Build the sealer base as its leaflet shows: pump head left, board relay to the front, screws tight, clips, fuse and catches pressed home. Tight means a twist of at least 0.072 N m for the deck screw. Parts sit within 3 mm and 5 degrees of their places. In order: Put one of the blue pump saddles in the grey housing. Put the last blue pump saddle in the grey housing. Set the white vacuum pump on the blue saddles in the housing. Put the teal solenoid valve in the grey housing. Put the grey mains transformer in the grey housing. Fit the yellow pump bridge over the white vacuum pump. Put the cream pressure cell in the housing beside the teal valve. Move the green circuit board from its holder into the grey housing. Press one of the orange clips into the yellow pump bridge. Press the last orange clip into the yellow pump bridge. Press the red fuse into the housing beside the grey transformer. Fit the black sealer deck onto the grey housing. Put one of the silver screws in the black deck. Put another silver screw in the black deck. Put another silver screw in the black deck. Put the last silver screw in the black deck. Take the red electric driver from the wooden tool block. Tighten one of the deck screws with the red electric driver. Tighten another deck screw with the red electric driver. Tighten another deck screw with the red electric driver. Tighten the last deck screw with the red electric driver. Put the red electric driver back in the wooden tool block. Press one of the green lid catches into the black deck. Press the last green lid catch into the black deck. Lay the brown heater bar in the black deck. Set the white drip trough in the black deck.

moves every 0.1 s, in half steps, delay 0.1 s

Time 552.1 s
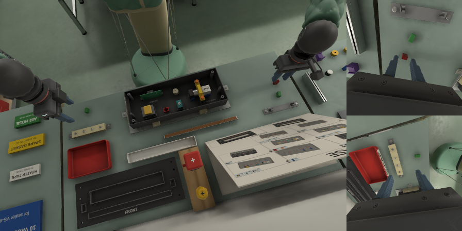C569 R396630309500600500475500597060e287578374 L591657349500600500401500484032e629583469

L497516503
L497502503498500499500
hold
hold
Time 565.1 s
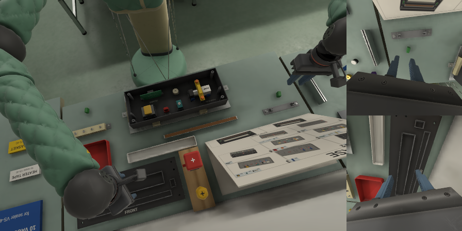C569 R449640248500600500554500416060e365582344 L595641336500600500400500506028e627577459

R494506504500552500500
R497504503500532500500
hold
hold
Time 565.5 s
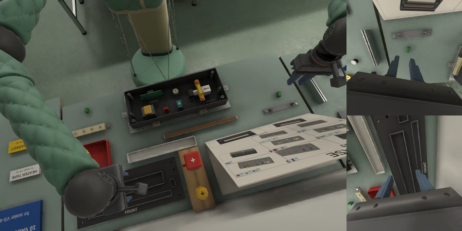C569 R448642248500600501525501403060e364583344 L595641336500600500400500506028e627577459

hold
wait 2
R485520499
R474548495
R466572494498498499500
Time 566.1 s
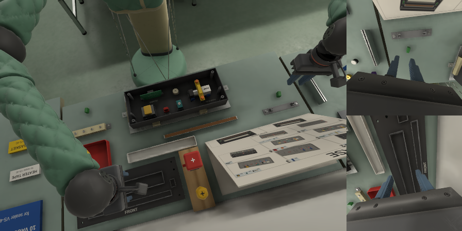C569 R447643248500600500526501403060e363584344 L595641336500600500400500506028e627577459

R466580494
R476568496
R489548500
R499522502
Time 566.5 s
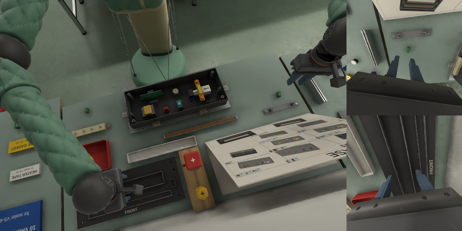C569 R441660246500600500526500404060e360592344 L595641336500600500400500506028e627577459

R499506504
hold
hold
hold
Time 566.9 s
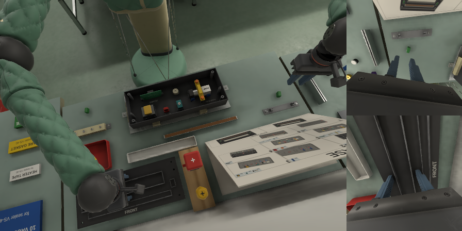C569 R441663246500600500526500404060e360594344 L595641336500600500400500506028e627577459

hold
R499496504500500500460
R497496503500500500460
R497496501500500500460
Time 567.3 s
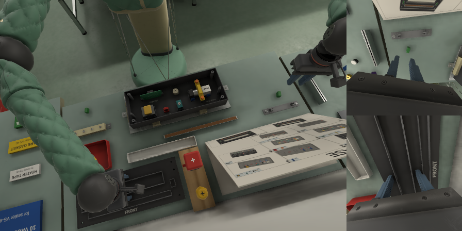C569 R441663246500600500526500404054e360594344 L595641336500600500400500506028e627577459

R497496501500500500460
R499496502500500500490
R499496504500500500490
R499484504500500500490
R497464503
